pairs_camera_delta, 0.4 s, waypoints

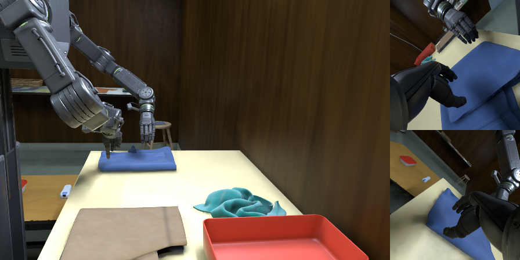R -320 82 1236, -8 92 39, -15 -39 91, 45, tips 13 10 105, 17 68 105, 3 68 106, -10 69 102, -23 71 92. L -216 41 1398, -4 99 14, -16 -15 98, 47, tips 13 -12 105, 18 -71 105, 3 -73 105, -11 -75 102, -23 -76 91. Base. Camera 454, 4 -97 -23

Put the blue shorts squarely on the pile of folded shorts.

R: position x=+5 y=+1 z=+3 grip=-1 thumb thumb_x=+0 thumb_y=+0 thumb_z=+0 index index_x=+0 index_y=+0 index_z=+0 middle middle_x=+0 middle_y=+0 middle_z=+0 ring ring_x=+0 ring_y=+1 ring_z=+0 little little_x=+0 little_y=+0 little_z=+0 | L: position x=+72 y=+18 z=-76 rotation rx=+9.3 ry=-0.1 rz=+0.8 grip=+4 thumb thumb_x=+0 thumb_y=+3 thumb_z=+0 index index_x=+0 index_y=+0 index_z=+0 middle middle_x=+0 middle_y=+2 middle_z=+0 ring ring_x=+0 ring_y=+4 ring_z=+0 little little_x=+0 little_y=+3 little_z=+0 | base forward=+0 left=+0 turn_left=+0.0
